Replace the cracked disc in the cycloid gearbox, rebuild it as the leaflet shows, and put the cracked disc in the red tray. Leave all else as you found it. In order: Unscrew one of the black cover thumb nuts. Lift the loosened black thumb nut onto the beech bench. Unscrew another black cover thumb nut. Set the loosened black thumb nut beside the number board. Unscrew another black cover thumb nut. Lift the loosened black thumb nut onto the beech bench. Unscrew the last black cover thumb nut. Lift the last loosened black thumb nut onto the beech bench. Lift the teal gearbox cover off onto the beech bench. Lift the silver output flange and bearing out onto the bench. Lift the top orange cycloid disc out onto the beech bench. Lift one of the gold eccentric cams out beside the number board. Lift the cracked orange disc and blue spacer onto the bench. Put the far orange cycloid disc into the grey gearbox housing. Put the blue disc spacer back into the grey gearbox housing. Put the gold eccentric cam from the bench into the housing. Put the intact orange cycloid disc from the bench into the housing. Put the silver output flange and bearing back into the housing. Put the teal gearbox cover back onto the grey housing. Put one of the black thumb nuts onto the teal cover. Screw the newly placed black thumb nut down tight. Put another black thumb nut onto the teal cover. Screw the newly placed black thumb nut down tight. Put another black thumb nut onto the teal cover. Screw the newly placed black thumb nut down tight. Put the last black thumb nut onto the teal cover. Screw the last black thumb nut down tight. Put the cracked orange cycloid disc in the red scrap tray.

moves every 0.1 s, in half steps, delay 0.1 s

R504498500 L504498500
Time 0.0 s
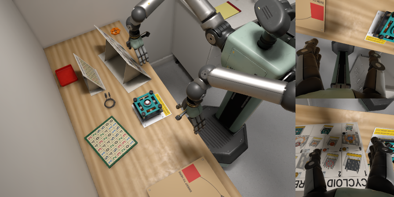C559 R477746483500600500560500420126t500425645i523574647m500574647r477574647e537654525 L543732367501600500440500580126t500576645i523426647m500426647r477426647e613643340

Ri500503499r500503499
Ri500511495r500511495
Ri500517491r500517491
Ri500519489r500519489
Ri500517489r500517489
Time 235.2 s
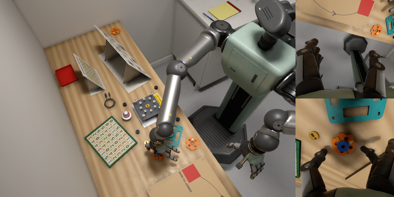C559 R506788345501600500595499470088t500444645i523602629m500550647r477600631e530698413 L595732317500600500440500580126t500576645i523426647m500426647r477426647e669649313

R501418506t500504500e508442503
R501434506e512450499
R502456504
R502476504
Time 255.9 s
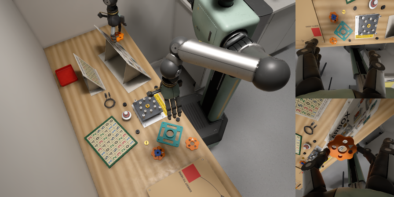C559 R451721497500600499523501597071t500451645i523596635m500540646r477590639e497633557 L521707372501600499467501594126t500576645i523426647m500426647r477426647e589624346

B479552548
B477557552
B476559554
B477555551
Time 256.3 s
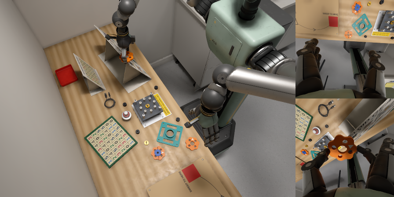C559 R468720455500600500507500600071t500451645i523596635m500540646r477590639e502632524 L555707341500600500453500589126t500576645i523426647m500426647r477426647e623624328

B479549547
B482544542
B486534532
B491523521
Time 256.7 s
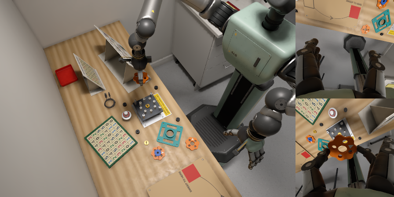C559 R487720421499600500494500600071t500451645i523596635m500540646r477590639e512633492 L589707319500600500442500582126t500576645i523426647m500426647r477426647e659624315

hold
hold
hold
hold
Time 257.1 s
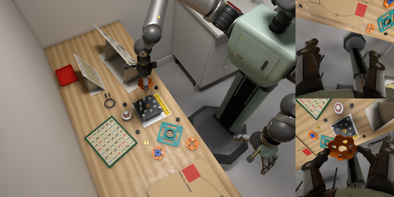C559 R490721415500600500492500600071t500451645i523596635m500540646r477590639e516633484 L594707317500600500440500580126t500576645i523426647m500426647r477426647e668624313

R510494497500500500500
hold
hold
hold
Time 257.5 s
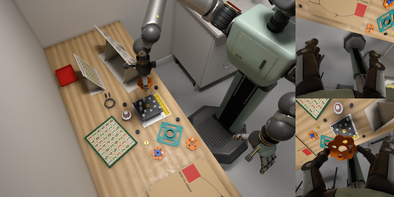C559 R491720415500600500492500600071t500451645i523596635m500540646r477590639e516633484 L595707317500600500440500580126t500576645i523426647m500426647r477426647e669624313

hold
hold
hold
R504504502e498508496 L504506502e496508500
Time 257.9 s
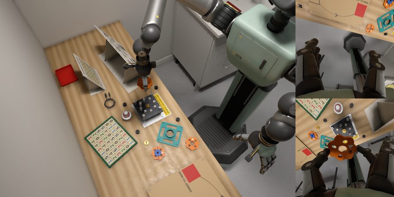C559 R490721415500600500492500600071t500451645i523596635m500540646r477590639e516633484 L594707317500600500440500580126t500576645i523426647m500426647r477426647e669624312

R504518500e498522496 L504520500e496522500
R504534500e499536494 L504536500e496536500
R502546500e497546494 L502546500e494544497
R500550502e496546496 L500548502e494546497
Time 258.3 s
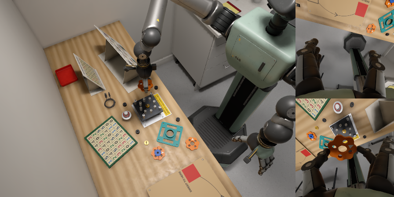C559 R491726415500600500492500600071t500451645i523596635m500540646r477590639e516637484 L595713317500600500440500580126t500576645i523426647m500426647r477426647e669629312

R500546502e498544496 L500546502e494544497
R502542502e498542496 L502542502e496542500
R504536502e498542496 L504538502e496540500
R504534502e500540496 L504536502e496540500
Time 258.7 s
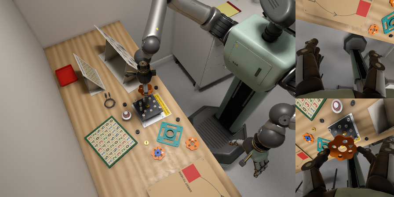C559 R490737415500600500492500600071t500451645i523596635m500540646r477590639e515647484 L594723317500600500440500580126t500576645i523426647m500426647r477426647e669638312

R502536500e501540494 L502538502e496540500
R502538500e501540494 L502536500e496540502
R502528502e502536496 L502526500e498534504
Re502520496 L502512502
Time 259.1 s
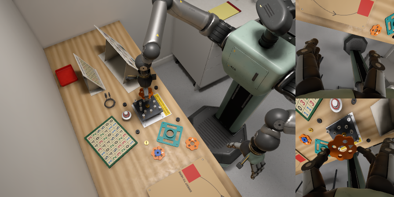C559 R491745415500600500492500600071t500451645i523596635m500540646r477590639e515655484 L595731317500600500440500580126t500576645i523426647m500426647r477426647e669647312

R502500502
hold
hold
hold
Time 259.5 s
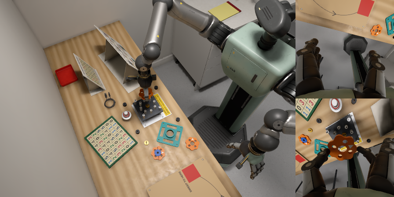C559 R491745415500600500492500600071t500451645i523596635m500540646r477590639e516658484 L595732317500600500440500580126t500576645i523426647m500426647r477426647e669650312

R502508500
R504522500
R504548500502500500500
R504574500504500500500
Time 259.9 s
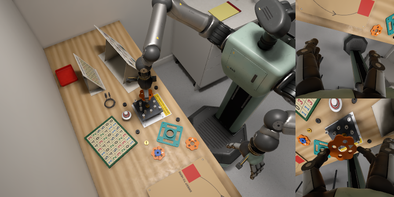C559 R491749415500600500492500600071t500451645i523596635m500540646r477590639e515659484 L595732317500600500440500580126t500576645i523426647m500426647r477426647e669650312

R504588500
R504586500502502502500
R504568500
R504546500
